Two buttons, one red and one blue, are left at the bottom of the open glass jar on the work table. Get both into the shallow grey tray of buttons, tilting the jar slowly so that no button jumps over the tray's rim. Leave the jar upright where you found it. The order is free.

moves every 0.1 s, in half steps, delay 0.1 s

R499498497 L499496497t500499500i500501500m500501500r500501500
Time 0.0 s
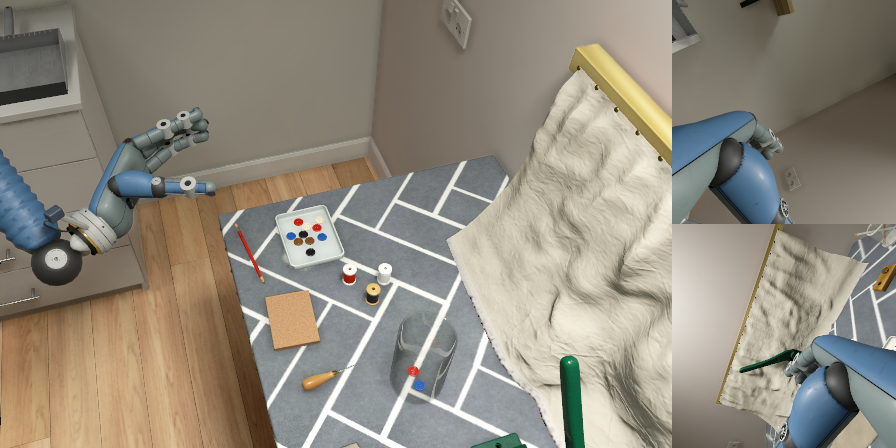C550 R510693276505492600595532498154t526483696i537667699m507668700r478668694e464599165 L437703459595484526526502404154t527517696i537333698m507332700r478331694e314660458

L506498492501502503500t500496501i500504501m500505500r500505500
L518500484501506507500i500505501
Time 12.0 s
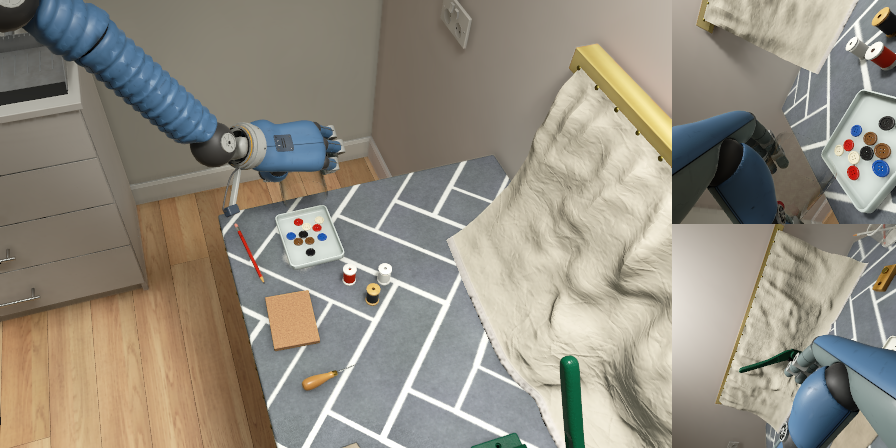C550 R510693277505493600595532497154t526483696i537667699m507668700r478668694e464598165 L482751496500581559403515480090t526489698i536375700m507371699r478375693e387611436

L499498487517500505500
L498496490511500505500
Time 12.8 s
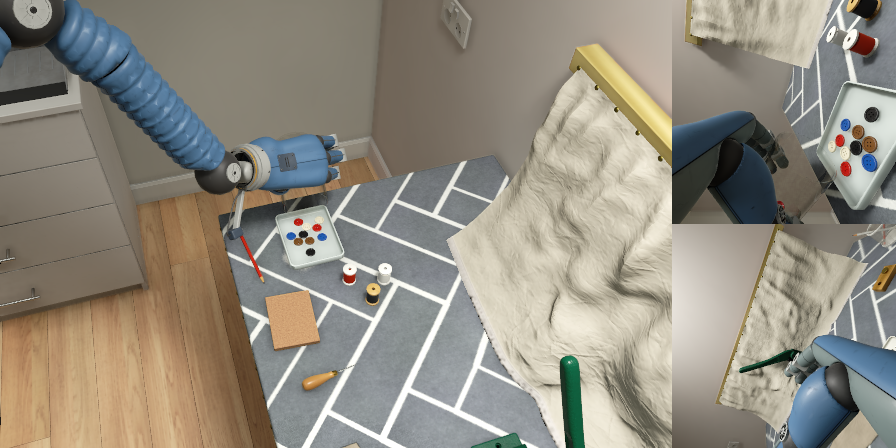C550 R510693276505493600595532497154t526483696i537667699m507668700r478668694e464598165 L482751494497573569403513481090t526489698i536375700m507371699r478375693e394611431

L498492495504500500500
L498494495504500500500
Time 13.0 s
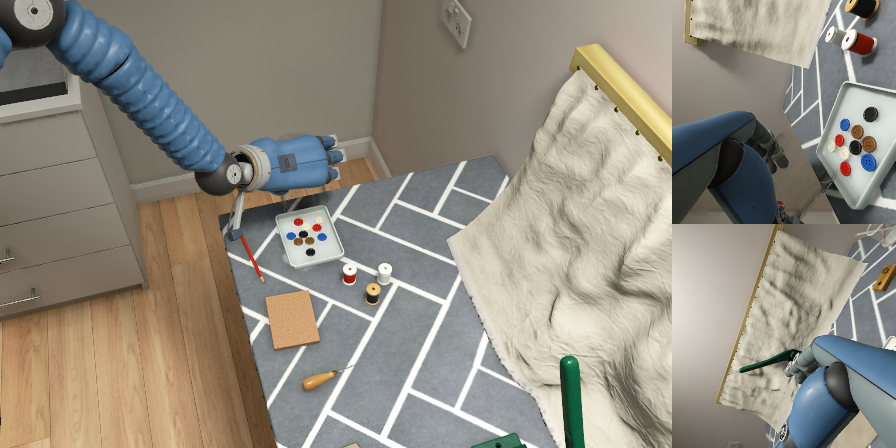C550 R510693276505493600595532497154t526483696i537667699m507668700r478668694e464598165 L482751494497572569403513482090t526489698i536375700m507371699r478375693e395611430

hold
L499494497504500502500
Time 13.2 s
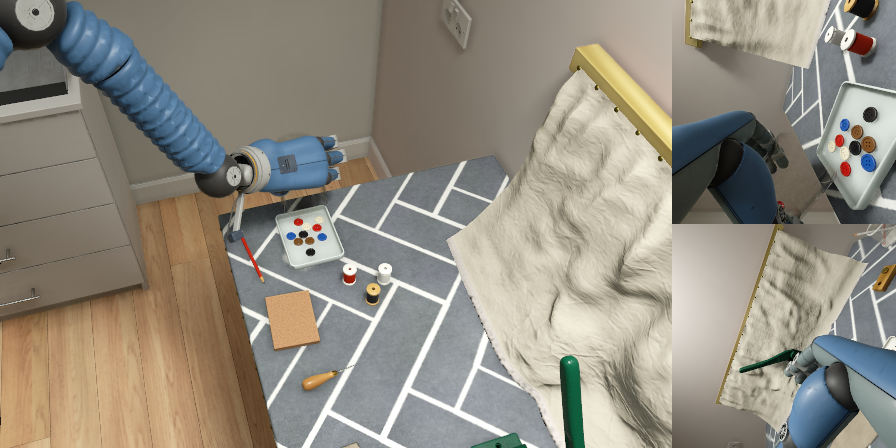C550 R510693276505493600595532497154t526483696i537667699m507668700r478668694e464598165 L482751494497571570403514482090t526489698i536375700m507371699r478375693e395611430

hold
hold
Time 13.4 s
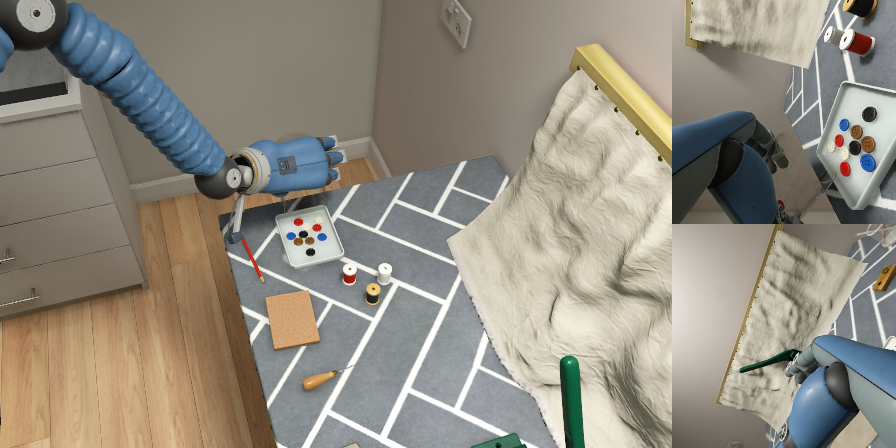C550 R510693276505493600595532497154t526483696i537667699m507668700r478668694e464598165 L482751494497571571403513482090t526489698i536375700m507371699r478375693e396611429

L497492497502500501500
L498492495
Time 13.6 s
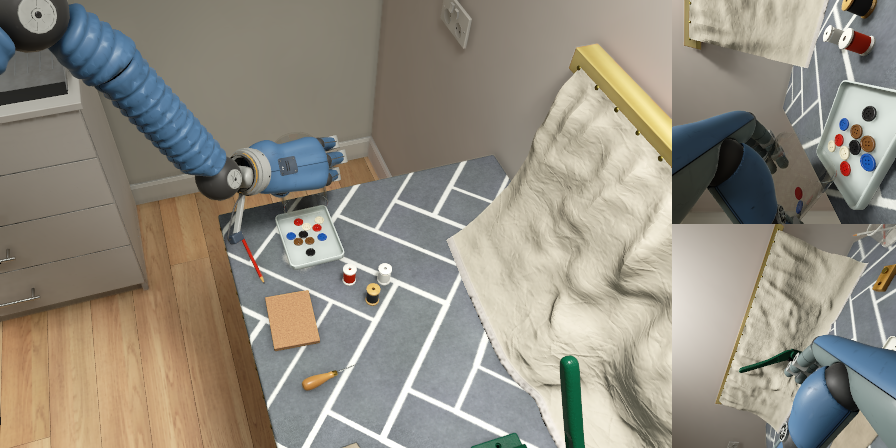C550 R510693276505493600595532497154t526483696i537667699m507668700r478668694e464598165 L482751494496570571403513482090t526489698i536375700m507371699r478375693e396611429

L498492495502500501500
L500494496504500502500
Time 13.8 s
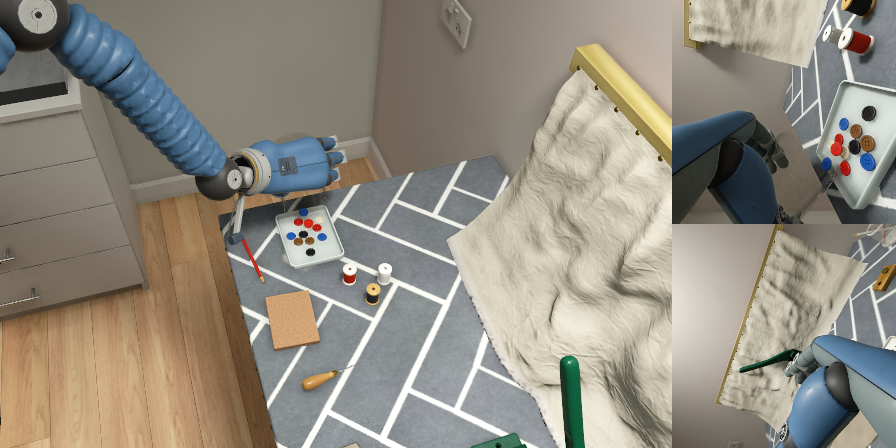C550 R510693277505493600595532497154t526483696i537667699m507668700r478668694e464598165 L482751493496570571403513482090t526489698i536375700m507371699r478375693e396611429

L499494497
hold
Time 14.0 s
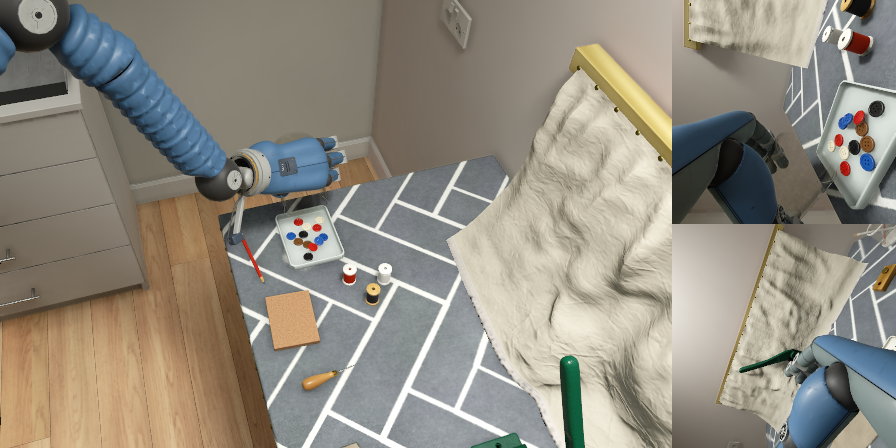C550 R510693276505493600595532497154t526483696i537667699m507668700r478668694e464598165 L482751493496569572402513482090t526489698i536375700m507371699r478375693e397611428

L497492497503500499500
hold
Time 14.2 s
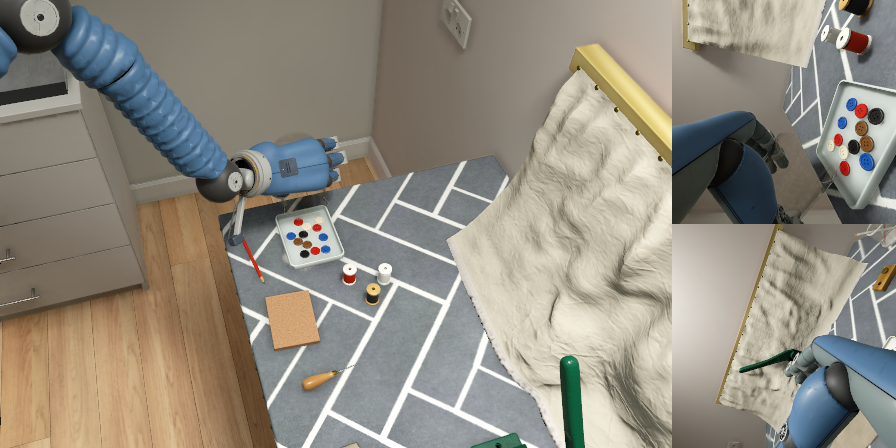C550 R510693276505493600595532497154t526483696i537667699m507668700r478668694e464598165 L482751493496569572402513482090t526489698i536375700m507371699r478375693e397611428

hold
L499494497
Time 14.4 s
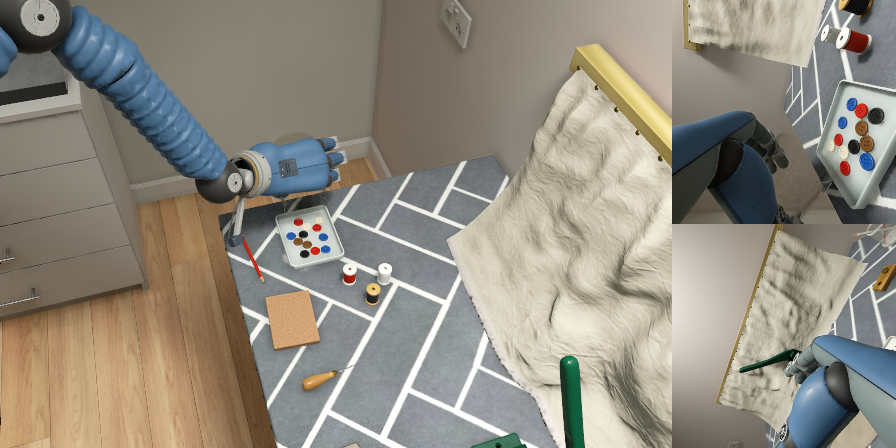C550 R510693276505493600595532497154t526483696i537667699m507668700r478668694e464598165 L482750493496569573403513482090t526489698i536375700m507371699r478375693e397611428

hold
hold
L499486497496500500500
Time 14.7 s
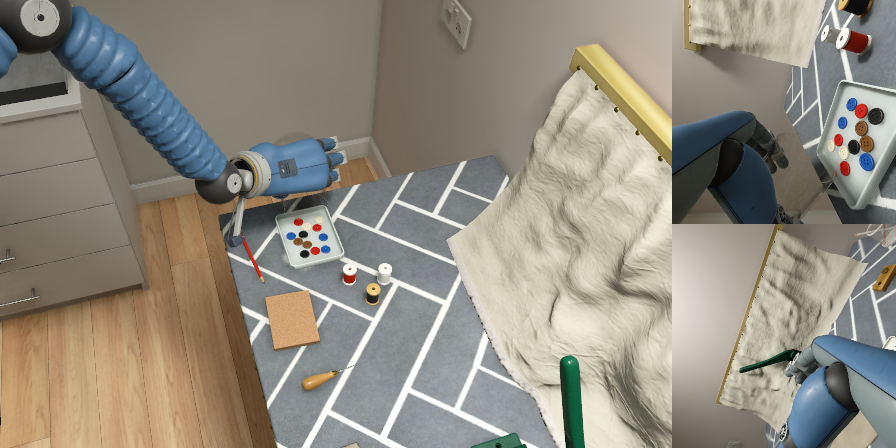C550 R510693276505493600595532497154t526483696i537667699m507668700r478668694e464598165 L482750493496569573403514482090t526489698i536375700m507371699r478375693e397611428

L499476497488500497500
L502462496478498495500
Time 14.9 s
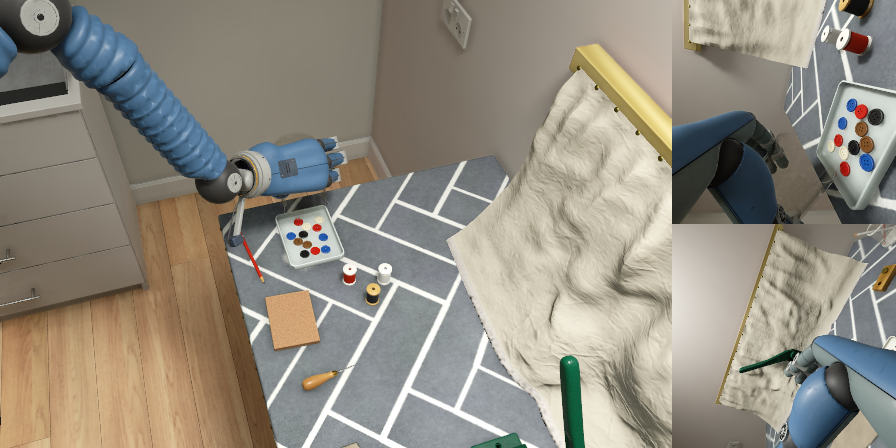C550 R511693276505493600595532497154t526483696i537667699m507668700r478668694e464598165 L482750493496570571403513482090t526489698i536375700m507371699r478375693e396610429

L505452489470496493500
L513444480462494492500
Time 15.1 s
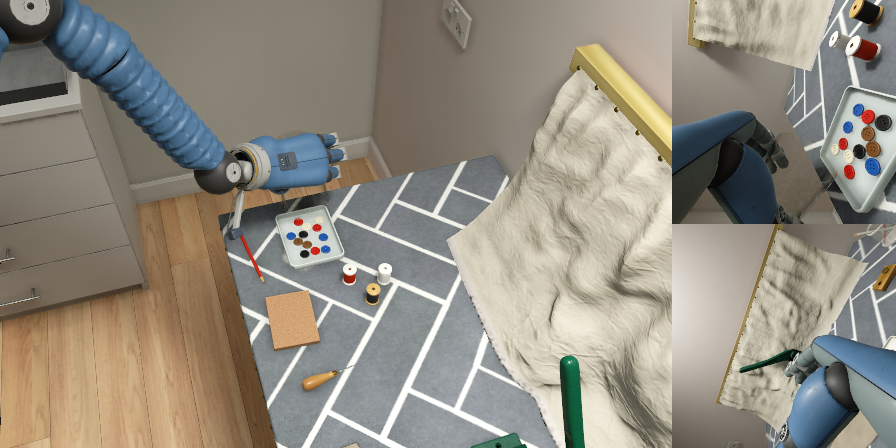C550 R510693277505492600595532498154t526483696i537667699m507668700r478668694e464598165 L483747492497576565403514480090t526489698i536375700m507371699r478375693e392607430

L520442465456492490500
L528440451455488487500e473462501
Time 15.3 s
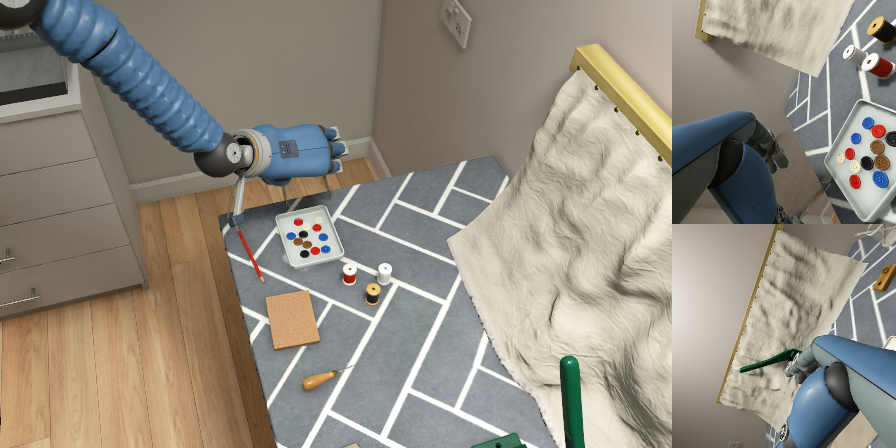C550 R510693276505492600595532498154t526483696i537667699m507668700r478668694e464598165 L484743490498583556404513477090t526489698i536375700m507371699r478375693e389602431

L533444440454486486500t497468497e488466493
L539448430456484485500e504470480
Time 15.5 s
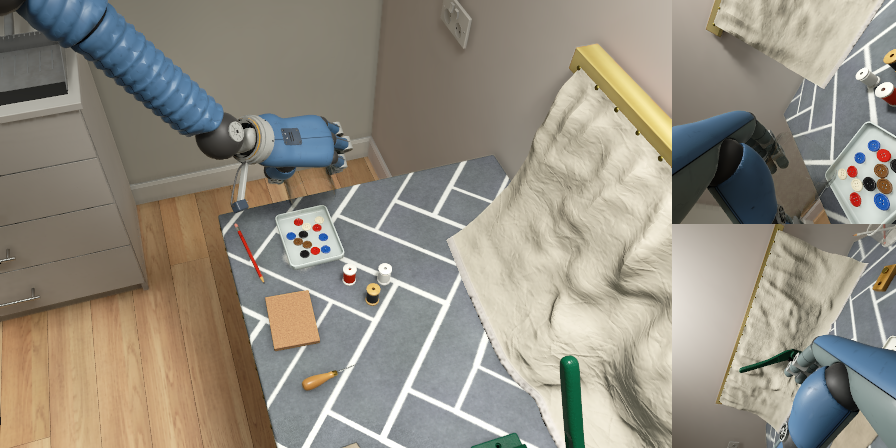C550 R510693276505492600595532498154t526483696i537667699m507668700r478668694e464598165 L487740485499590544405513471090t526489698i536375700m507371699r478375693e385598432

L544452423456484485500e520472469
L548456414459482484500e526476466
